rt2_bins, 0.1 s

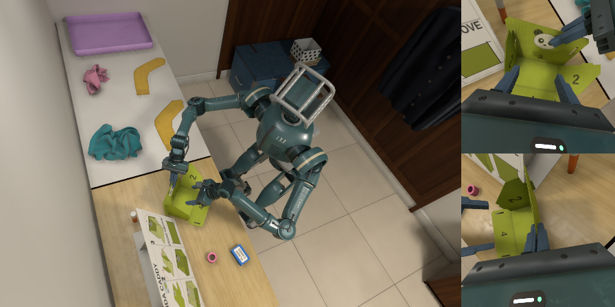R 605 -43 117, 35 47 -81, 69 -72 -11, 1. L 557 50 134, 46 -48 -75, -72 -69 0, 72. Base. Camera 866 494 1300, -42 -39 -82, -84 52 18

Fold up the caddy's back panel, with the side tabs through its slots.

0 128 128 128 128 128 128 254 113 119 127 126 126 129 88 128 128 128
